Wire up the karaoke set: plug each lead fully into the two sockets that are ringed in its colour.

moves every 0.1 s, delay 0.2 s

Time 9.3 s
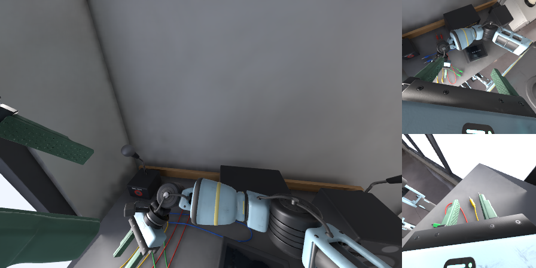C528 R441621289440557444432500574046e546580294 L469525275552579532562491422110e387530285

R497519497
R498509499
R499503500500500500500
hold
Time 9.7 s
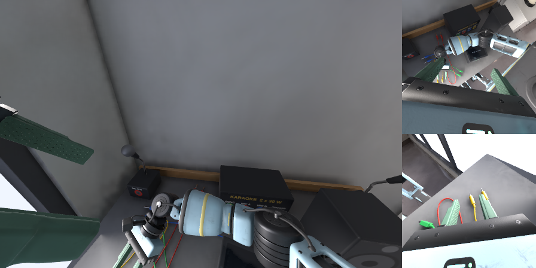C528 R439633287445557439426500567046e538586290 L469525275552579532562491422110e387530285

hold
hold
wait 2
R495506495500501500482
R491512491500502500500
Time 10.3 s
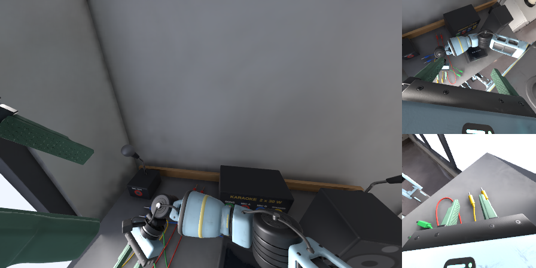C528 R439633287445557439426500567046e538586290 L469525275553579532562491422110e387530285

R489516489500502500500
R490517490
R492516493500501500500
R497513497
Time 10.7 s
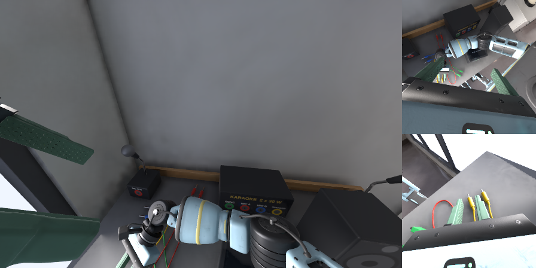C528 R436638284444557440427500569028e536588288 L469526275552579532562491422110e387530285

R499507499
hold
hold
hold
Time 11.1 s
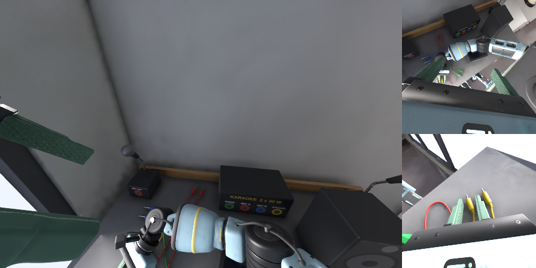C528 R434643282443557441428500569028e533591286 L469525275552579532562491422110e387530285

R500503500
R500505500
R500507500
R500500500500500500500
hold
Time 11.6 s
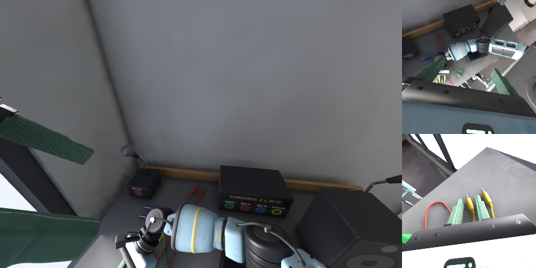C528 R434643282443557441428500569028e533591286 L469526275552579533562491422110e387530285

hold
hold
hold
hold
R499500500501500500472
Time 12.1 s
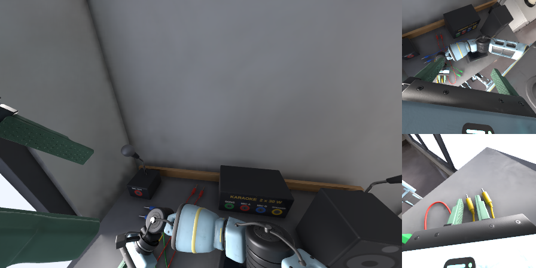C528 R434643282443557441428500569028e533591286 L469525275552579532562491422110e387530285

hold
hold
hold
hold
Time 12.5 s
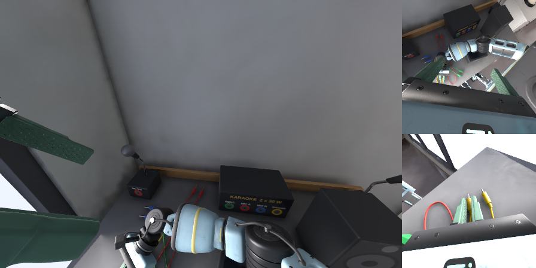C528 R434643282443557441428500569011e533591286 L469525275553579532562491422110e387530285

hold
R502491505500503500500
R503480511500506500500
R505470518500509500500
R506467521499511500500
